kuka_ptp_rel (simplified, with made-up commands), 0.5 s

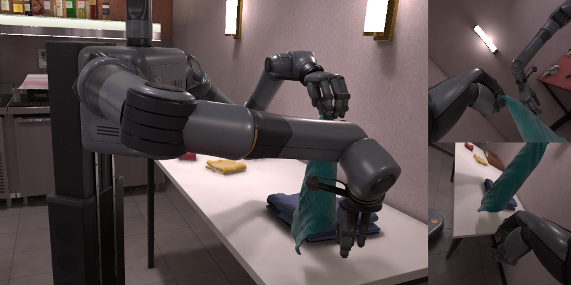R joints 67 63 -71 96 115 -56 -53, 573 -138 987, -1 0 -100, 4 100 0, 30, tips 17 23 124, 26 70 125, 6 70 125, -15 70 121. L joints 27 44 -11 135 69 -61 2, 514 47 1216, 29 -47 -83, -43 71 -55, 0, tips 18 -43 121, 24 -58 124, 6 -56 123, -13 -53 121. Torso joints 728. Base. Camera 506 -885 1367, -27 93 -25, 96 29 4

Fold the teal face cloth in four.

R: GRIP(30.0)
L: PTP_REL {A1 3.59, A2 -1.18, A3 2.29, A4 -6.27, A5 18.49, A6 -4.26, A7 -14.97}
